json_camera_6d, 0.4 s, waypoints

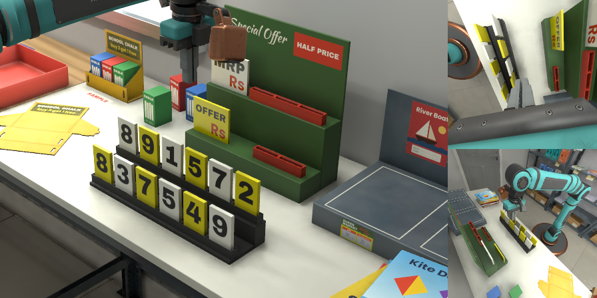R -68 -145 1475, -1 87 49, 68 -36 64, 3. Camera 844, 1 -88 -48
{"arm": {"position": [-0.068, -0.145, 1.475], "rotation": [-0.736, -0.335, 0.588, 0.677, -0.357, 0.644], "gripper": 0.003}}

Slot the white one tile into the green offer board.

{"arm": {"position": [-0.078, -0.125, 1.474], "rotation": [-0.736, -0.335, 0.588, 0.677, -0.357, 0.644], "gripper": 0.026}}
